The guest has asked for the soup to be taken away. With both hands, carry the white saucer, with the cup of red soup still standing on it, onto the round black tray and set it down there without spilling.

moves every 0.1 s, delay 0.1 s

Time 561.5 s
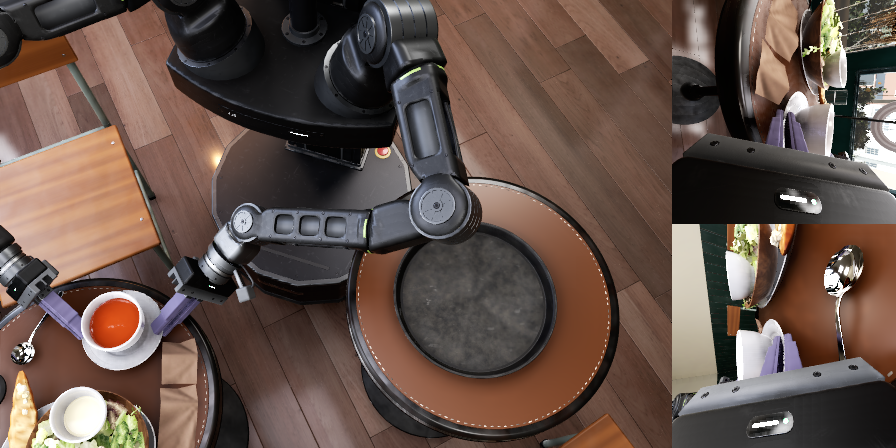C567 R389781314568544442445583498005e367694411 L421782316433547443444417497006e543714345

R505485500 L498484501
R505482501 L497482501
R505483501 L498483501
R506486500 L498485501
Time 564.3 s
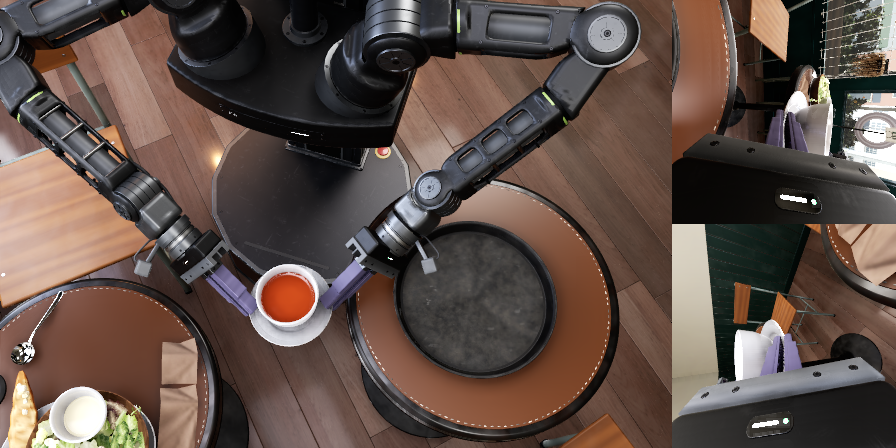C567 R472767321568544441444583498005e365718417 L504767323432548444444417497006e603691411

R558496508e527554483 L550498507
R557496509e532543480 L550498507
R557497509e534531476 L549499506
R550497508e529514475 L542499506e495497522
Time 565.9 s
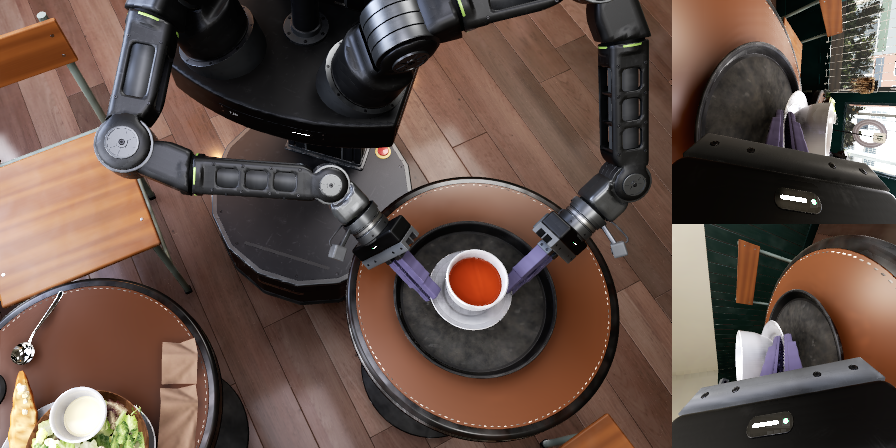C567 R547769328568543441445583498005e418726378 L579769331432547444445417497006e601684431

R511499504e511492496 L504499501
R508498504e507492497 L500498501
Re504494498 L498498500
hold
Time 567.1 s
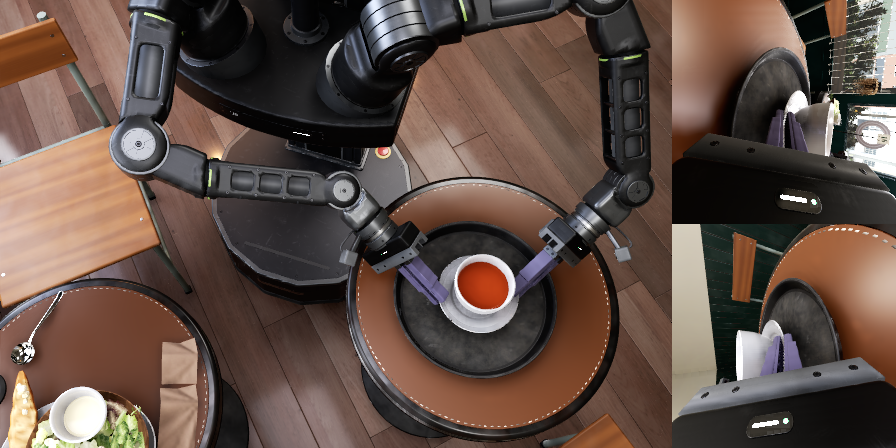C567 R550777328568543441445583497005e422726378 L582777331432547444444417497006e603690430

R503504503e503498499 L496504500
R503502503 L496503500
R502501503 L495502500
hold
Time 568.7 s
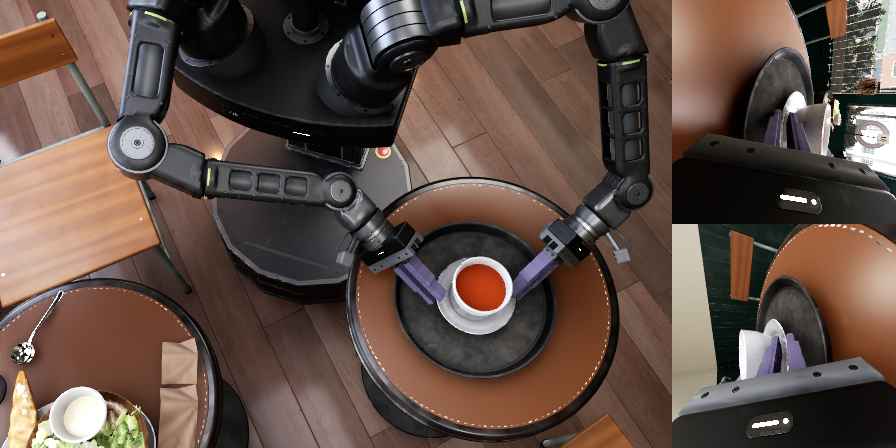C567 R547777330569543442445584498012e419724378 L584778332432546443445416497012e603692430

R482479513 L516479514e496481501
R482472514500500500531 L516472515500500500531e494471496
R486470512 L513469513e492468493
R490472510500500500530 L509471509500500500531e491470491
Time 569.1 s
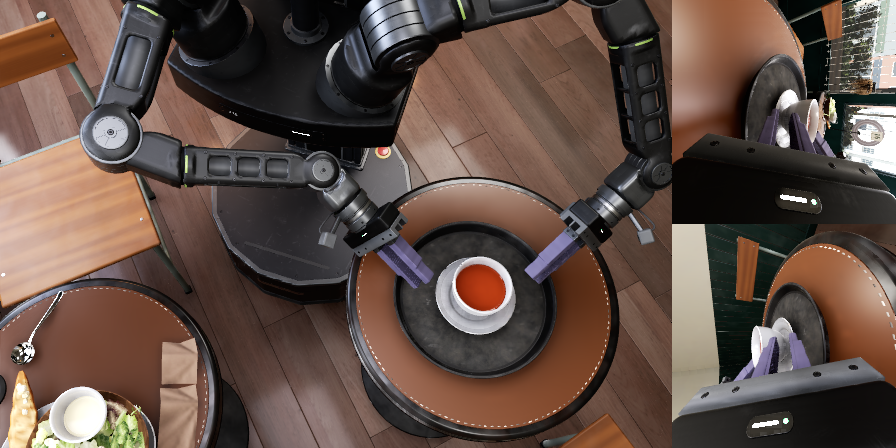C567 R540767336569543442445584497029e411717378 L591767338432547443445416497028e600680429

R494477506 L505477506e492476490
R497483503 L502483504e494483490
R499491502 L501491502e498493494
R499496501 Le500500498
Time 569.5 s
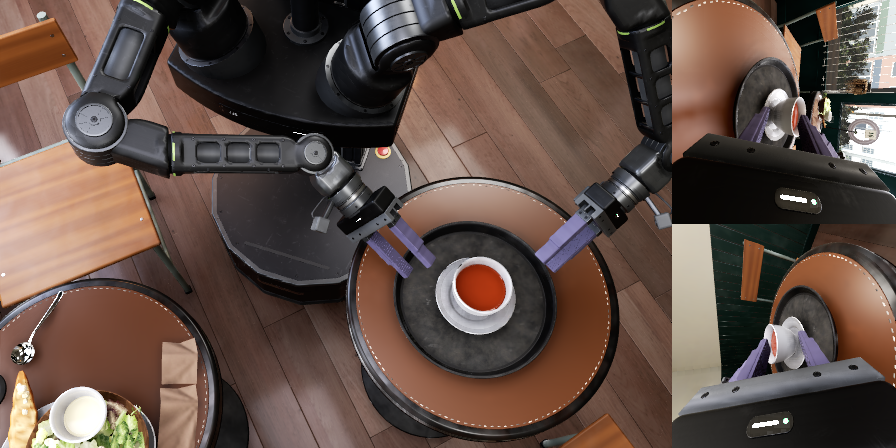C567 R539760338569543442445584497050e409712378 L593760340432547443445416496050e597672426

hold
hold
hold
hold
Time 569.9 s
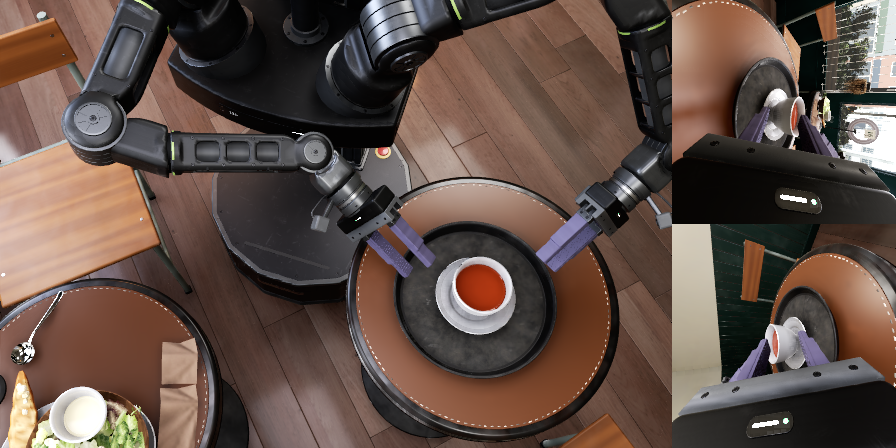C567 R539759338569543442445584497050e409712378 L593760340432547443445416497050e597672426

R499500501 L498499501
R498500501
hold
hold
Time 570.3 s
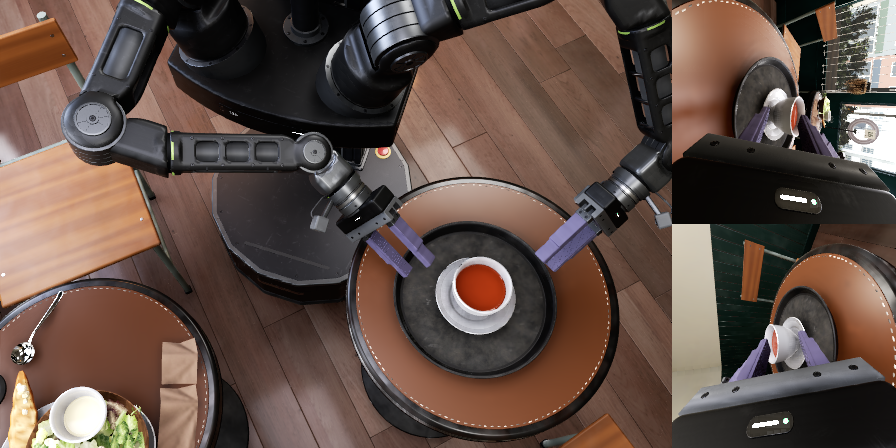C567 R538759338569543442445584497050e409712378 L593760340432547443445416497050e597672426

hold
hold
hold
hold
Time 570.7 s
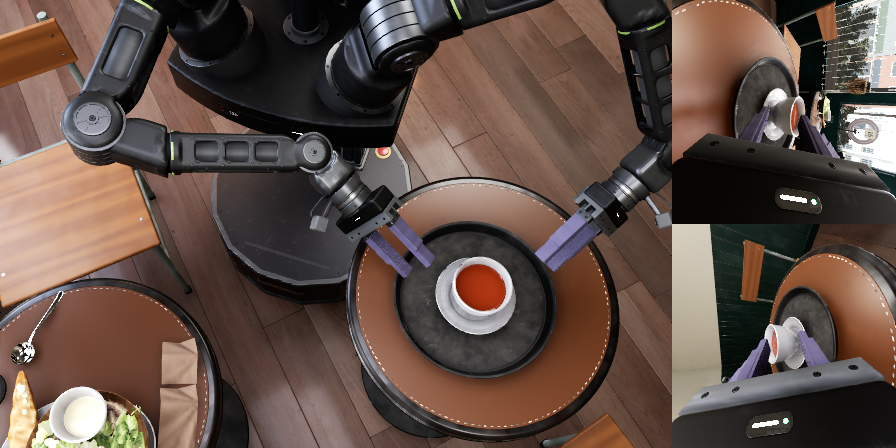C567 R538759338569543442445584497050e409712378 L593760340432547443445416497050e597672426

hold
hold
hold
hold
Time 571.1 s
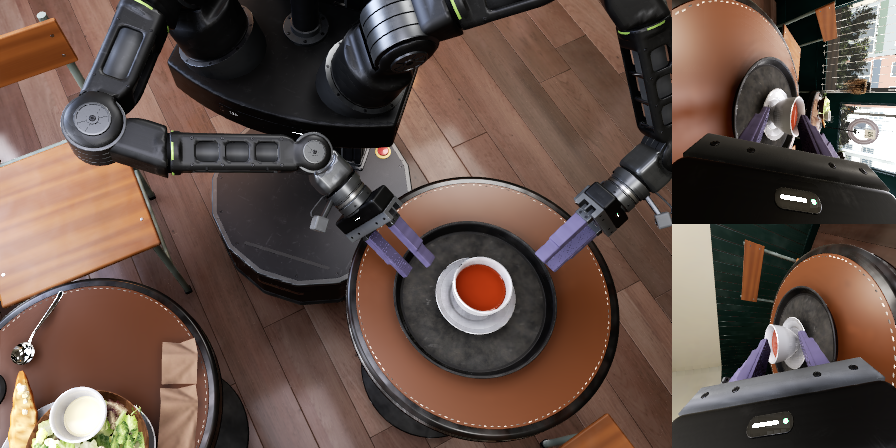C567 R538759338569543442445584497050e409712378 L593760340432547443445416497050e597672426

hold
hold
hold
hold
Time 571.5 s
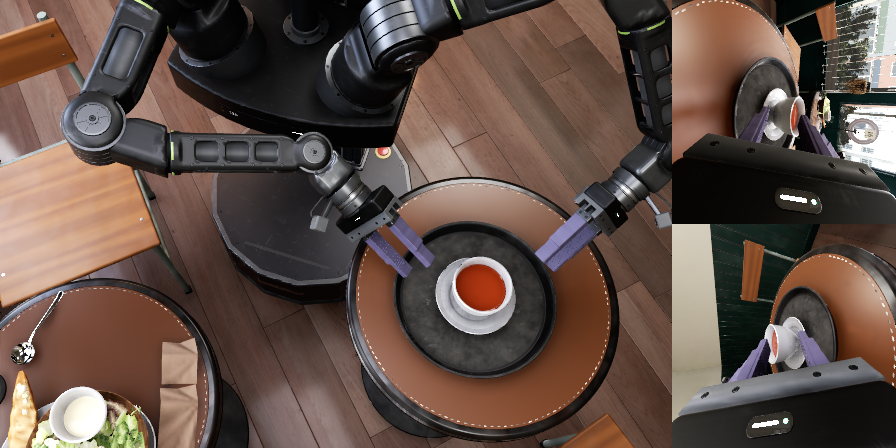C567 R538759338569543442445584497050e409712378 L593760340432547443445416497050e597672426

hold
hold
hold
hold
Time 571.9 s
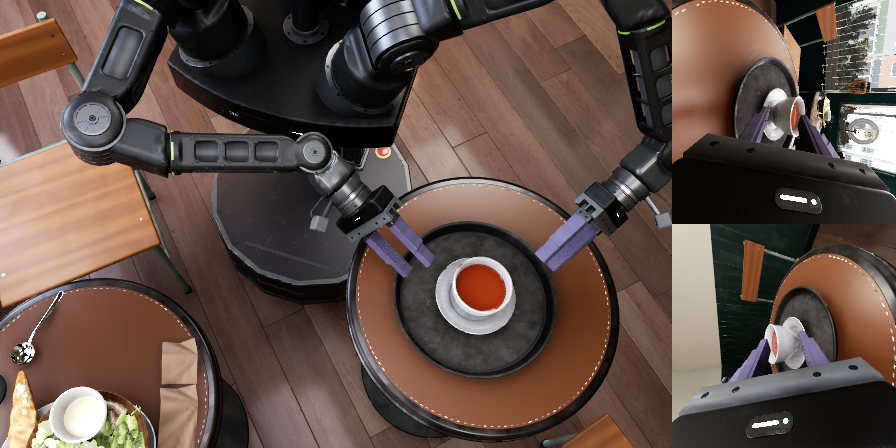C567 R538759338569543442445584497050e409712378 L593760340432547443445416497050e597672426

done
